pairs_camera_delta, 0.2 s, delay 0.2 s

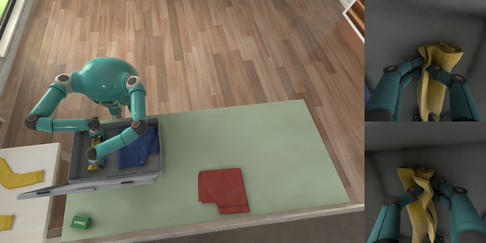R -592 119 1305, -25 43 87, 96 0 28, 5, tips 0 -10 142, 12 12 145, -12 12 145. L -559 284 1231, -24 44 87, -96 1 -27, 1, tips 0 8 141, 12 -11 144, -12 -10 144. Base. Camera 1269, 0 -42 -91

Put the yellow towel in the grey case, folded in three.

R: position x=+2 y=-11 z=-25 rotation rx=+0.6 ry=+2.8 rz=-1.1 grip=-5 thumb thumb_x=+0 thumb_y=+19 thumb_z=-10 index index_x=+0 index_y=-17 index_z=-7 middle middle_x=+0 middle_y=-17 middle_z=-7 | L: position x=+1 y=-11 z=-26 rotation rx=+0.6 ry=+2.6 rz=-1.6 grip=-1 thumb thumb_x=+0 thumb_y=-18 thumb_z=-10 index index_x=+0 index_y=+17 index_z=-7 middle middle_x=+0 middle_y=+15 middle_z=-6 | base forward=+0 left=+0 turn_left=+0.0
